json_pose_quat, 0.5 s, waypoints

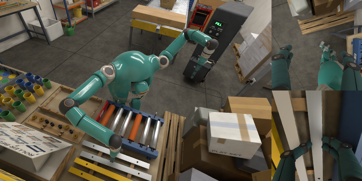R 462 -337 27, -3 2 -100, -71 70 4, 24, tips 0 -21 144, 12 20 146, -12 20 146. L 253 418 337, 0 0 -100, 45 -89 0, 126, tips 0 75 145, 12 -74 147, -12 -74 147. Base. Camera 698 -438 930, -55 39 -73, 46 88 12
{"right": {"position": [0.462, -0.337, 0.027], "rotation": [0.010, 0.387, -0.922, -0.016], "gripper": 0.024, "thumb": [0.000, -0.021, 0.144], "index": [0.012, 0.020, 0.146], "middle": [-0.012, 0.020, 0.146]}, "left": {"position": [0.253, 0.418, 0.337], "rotation": [0.001, 0.973, 0.230, 0.000], "gripper": 0.126, "thumb": [0.000, 0.075, 0.145], "index": [0.012, -0.074, 0.147], "middle": [-0.012, -0.074, 0.147]}, "base": [0.000, 0.000, 0.000]}

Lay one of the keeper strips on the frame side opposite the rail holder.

{"right": {"position": [0.450, -0.322, 0.131], "rotation": [0.008, 0.387, -0.922, -0.015], "gripper": 0.008, "thumb": [0.000, 0.008, 0.130], "index": [0.012, -0.004, 0.136], "middle": [-0.012, -0.004, 0.137]}}
